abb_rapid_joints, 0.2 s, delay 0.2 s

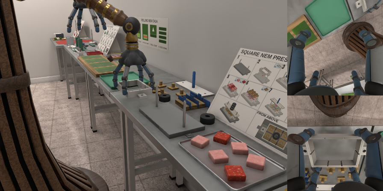R joints -73 63 135 102 -47 -59 -82, 451 -127 68, 0 0 -100, 87 49 0, 173, tips 0 -98 181, 95 -2 180, -2 94 180, -95 1 180. L joints 80 53 -111 136 50 -104 148, 425 252 325, 0 0 -100, 0 -100 0, 195, tips 0 110 179, 110 0 179, 0 -110 179, -110 0 179. Torso joints 591. Base. Camera -236 -1057 424, 59 73 -34, 77 -63 -2
T_ROB_R: MoveAbsJ [-73.0,63.2,135.1,102.1,-47.4,-58.6,-82.1], vmax, fine, tool0;
T_ROB_R: g_MoveTo 172.8;
T_ROB_R: Set_thumb [0.0,-98.2,180.6];
T_ROB_R: Set_index [95.1,-2.5,179.8];
T_ROB_R: Set_middle [-2.0,94.2,179.9];
T_ROB_R: Set_ring [-94.9,1.5,179.9];
T_ROB_L: MoveAbsJ [80.2,53.0,-110.8,136.0,50.1,-103.7,147.9], vmax, fine, tool0;
T_ROB_L: g_MoveTo 195.4;
T_ROB_L: Set_thumb [0.0,109.8,178.8];
T_ROB_L: Set_index [109.8,0.0,178.8];
T_ROB_L: Set_middle [0.0,-109.8,178.8];
T_ROB_L: Set_ring [-109.8,0.0,178.8];
Set_torso [591.4];
Set_base [0.0,0.0,0.0];

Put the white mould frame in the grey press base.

T_ROB_R: MoveAbsJ [-72.1,67.0,130.9,115.8,-48.6,-68.4,-89.8], vmax, fine, tool0;
T_ROB_R: g_MoveTo 157.8;
T_ROB_R: Set_thumb [0.0,-85.4,182.8];
T_ROB_R: Set_index [72.1,3.5,181.8];
T_ROB_R: Set_middle [3.9,73.2,181.9];
T_ROB_R: Set_ring [-72.9,-5.6,181.9];
T_ROB_L: MoveAbsJ [80.0,52.9,-110.7,136.0,50.1,-103.8,148.0], vmax, fine, tool0;
Set_base [-0.2,-0.1,0.0];
